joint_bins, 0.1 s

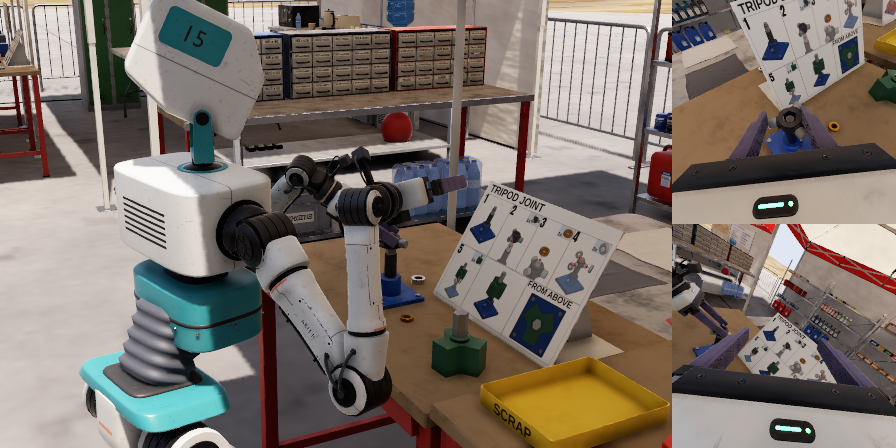R joints 2 47 77 144 -81 88 -12, 338 -362 342, 94 31 -13, 33 -87 36, 128. L joints 50 3 -46 115 -151 88 24, 499 -113 150, 58 -58 -57, -71 -71 1, 61. Torso joints 271. Base. Camera -730 -1340 743, 62 72 -31, 76 -65 0

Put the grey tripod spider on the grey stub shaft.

128 128 128 128 128 128 128 255 127 129 127 128 127 127 128 103 128 128 128 128
